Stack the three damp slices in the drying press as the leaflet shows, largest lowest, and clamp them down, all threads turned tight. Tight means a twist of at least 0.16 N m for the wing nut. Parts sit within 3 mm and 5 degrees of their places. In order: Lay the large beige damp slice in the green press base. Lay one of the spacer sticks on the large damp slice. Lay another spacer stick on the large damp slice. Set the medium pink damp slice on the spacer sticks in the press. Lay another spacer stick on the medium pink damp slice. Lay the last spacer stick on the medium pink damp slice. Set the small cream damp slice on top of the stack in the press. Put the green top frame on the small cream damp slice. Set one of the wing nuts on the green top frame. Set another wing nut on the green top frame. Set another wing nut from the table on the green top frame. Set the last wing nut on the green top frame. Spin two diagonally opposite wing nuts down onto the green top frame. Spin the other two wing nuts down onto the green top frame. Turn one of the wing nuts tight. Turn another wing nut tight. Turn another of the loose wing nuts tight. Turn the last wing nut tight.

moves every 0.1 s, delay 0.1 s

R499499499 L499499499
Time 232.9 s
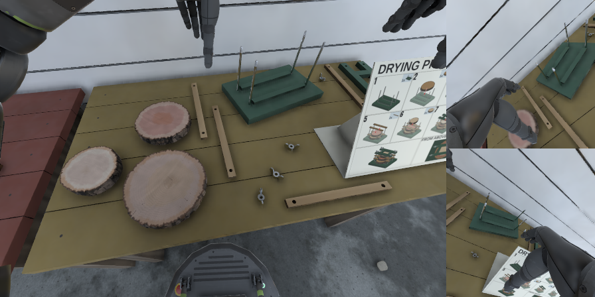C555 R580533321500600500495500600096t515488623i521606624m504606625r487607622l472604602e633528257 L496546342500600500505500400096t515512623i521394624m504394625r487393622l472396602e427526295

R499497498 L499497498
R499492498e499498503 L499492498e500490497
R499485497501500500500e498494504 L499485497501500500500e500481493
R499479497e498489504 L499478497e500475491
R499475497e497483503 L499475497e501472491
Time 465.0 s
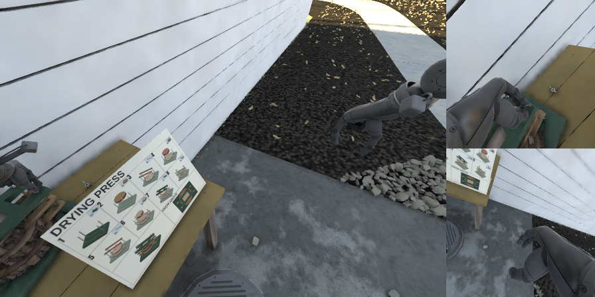C547 R592588332513598484440521577054t515512624i524581626m506581626r490540566l479539560e639553257 L357620316500600500575500433009t515469625i524446626m507443625r490457556l478458551e380597224

L501499503
L499500503
L498500503
L497499502
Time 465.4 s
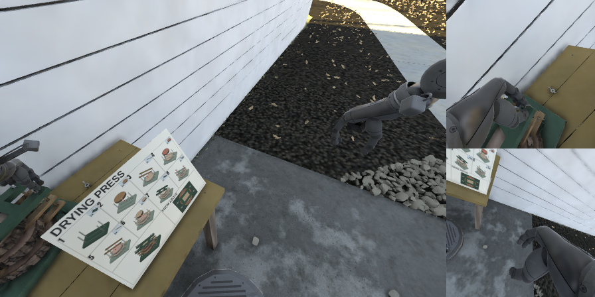C547 R592588332513598484440521577054t515512624i524581626m506581626r490540566l479539560e639553257 L357620317500600500575500434009t515469625i524446626m507443625r490457556l478458551e380597225

hold
L497499499
L498499498
L501500497
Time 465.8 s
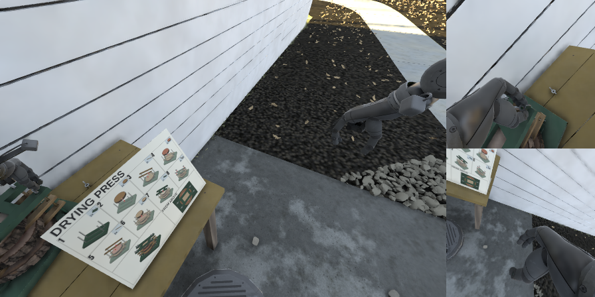C547 R592588332513598484440521577054t515512624i524581626m506581626r490540566l479539560e639553257 L355620317500600500575500433009t515469625i524446626m507443625r490457556l478458551e380597226

L503501498
L502503499
hold
hold
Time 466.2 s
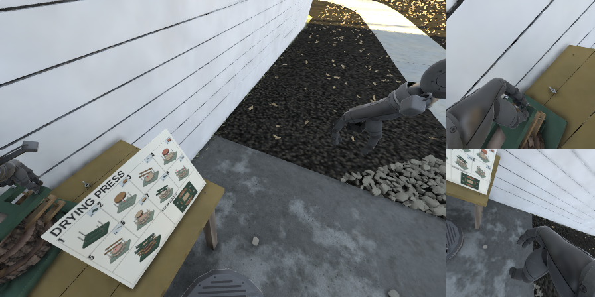C547 R592588332513598484440521577054t515512624i524581626m506581626r490540566l479539560e639553257 L356621316499600500575501433009t515468624i524446626m507443625r490457556l478458551e380597225

Lt503489497m499503499
Lt503488496i498509496m499504499
Lt503487496i498510496
hold
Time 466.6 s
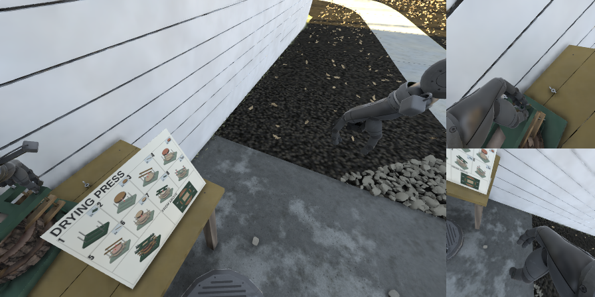C547 R592588332513598484440521577054t515512624i524581626m506581626r490540566l479539560e639553257 L356621316499600500575501433009t515468624i524446626m506443625r490457556l478458551e380597225

L500499500
L500497500e497495500
L500494500
L500491500t502492498i498507497m500503499
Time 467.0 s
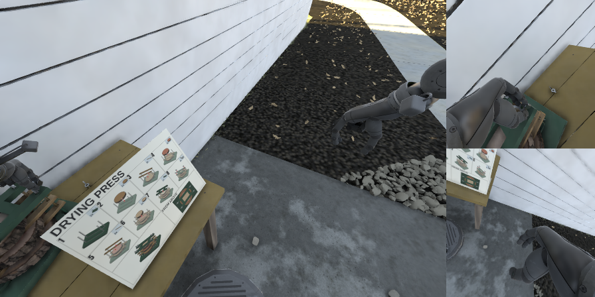C547 R592588332513598484440521577054t515512624i524581626m506581626r490540566l479539560e639553257 L356621316500600500575500433008t515468624i524446626m506443626r490457556l478458551e380597225

L501490500
L501492500
hold
L500498500
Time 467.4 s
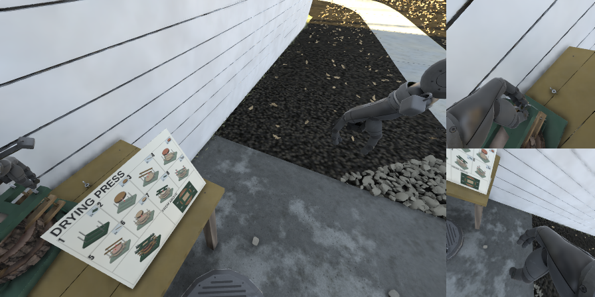C547 R592588332513598484440521577054t515512624i524581626m506581626r490540566l479539560e639553257 L356618316500600500575500433009t515468624i524446625m506443626r490457556l478458551e379595225

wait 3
L500501500
L500503500
L500504499
L501504499
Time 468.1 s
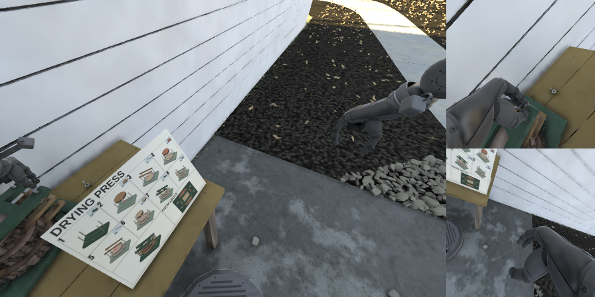C547 R592588332513598484440521577054t515512624i524581626m506581626r490540566l479539560e639553257 L356618316500600500575500433009t515468624i524446625m506443626r490457556l478458551e379595225

L501504500
L501504500
L500503500
L500503500
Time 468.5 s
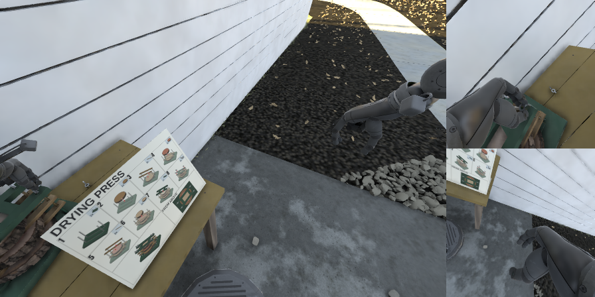C547 R592588332513598484440521577054t515512624i524581626m506581626r490540566l479539560e639553257 L356620316500600500575500433009t515468624i524446625m506443626r490457556l478458551e380596225

L500504500
L500504500
hold
Lt502489497i498509496m500503498
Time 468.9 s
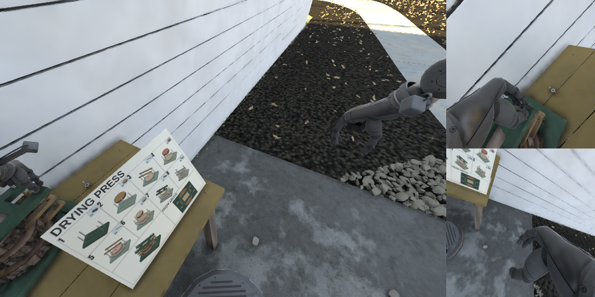C547 R592588332513598484440521577054t515512624i524581626m506581626r490540566l479539560e639553257 L356621316500600501575501433009t515468624i524446625m506443625r490457556l478458551e380597224

Lt502488496i498510496m500504498
Lt502487496
hold
L500501499
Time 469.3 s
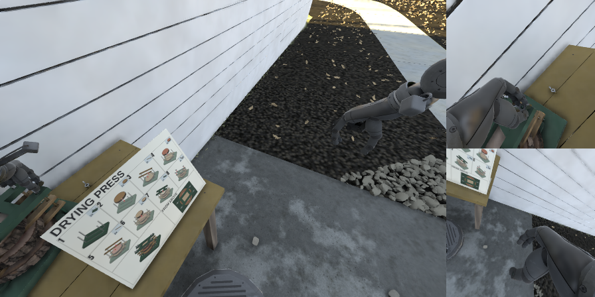C547 R592588332513598484440521577054t515512624i524581626m506581626r490540566l479539560e639553257 L356621316499600500575501433008t515468624i525446625m506443625r490457556l478458551e380597224

L500498499
L499498500
L498498502
L497499501t502492498i497507497m500503499
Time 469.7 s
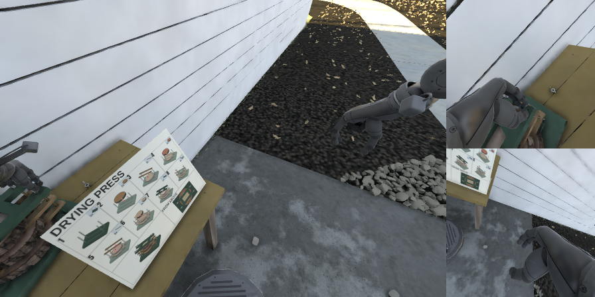C547 R592588332513598484440521577054t515512624i524581626m506581626r490540566l479539560e639553257 L356621316500600500575500433008t514468624i525446625m506443625r490457556l478458551e380597224

L498499499
L499499497
L501499497
L502499497
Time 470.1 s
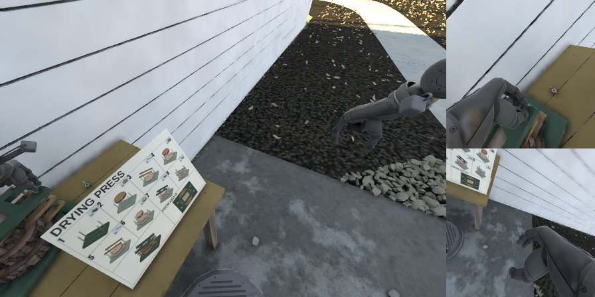C547 R592588332513598484440521577054t515512624i524581626m506581626r490540566l479539560e639553257 L355621316500600500575500433009t514468624i524446625m506443625r490457556l478458551e380597224

L503500498
L503500500
L504500501
L503499502
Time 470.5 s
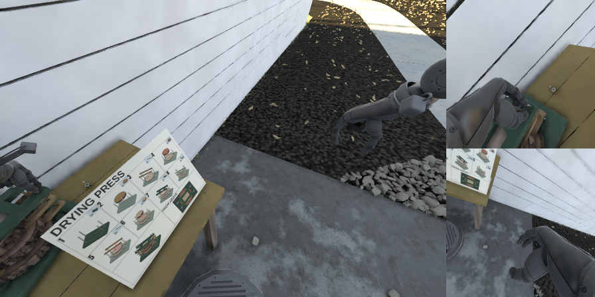C547 R592588332513598484440521577054t515512624i524581626m506581626r490540566l479539560e639553257 L356621315500600500575501433009t514468624i524446625m506443625r490457556l478458551e380597224

L502499503
L500499503
L499499503
L499499503
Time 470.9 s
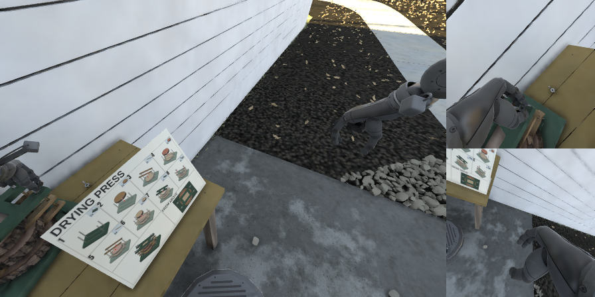C547 R592588332513598484440521577054t515512624i524581626m506581626r490540566l479539560e639553257 L357621316500600500575500433009t514469624i524446625m506443625r490457556l478458551e380597225

L498499502
L497499501
L497499499
hold
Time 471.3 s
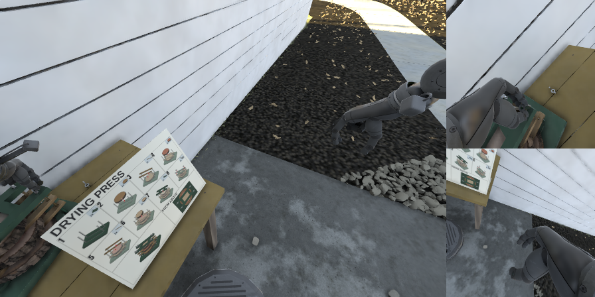C547 R592588332513598484440521577054t515512624i524581626m506581626r490540566l479539560e639553257 L356621317500600500575500433009t514469624i524446625m506443625r490457556l478458551e380597225

L501500497
L502502498
L502503499
L501503499
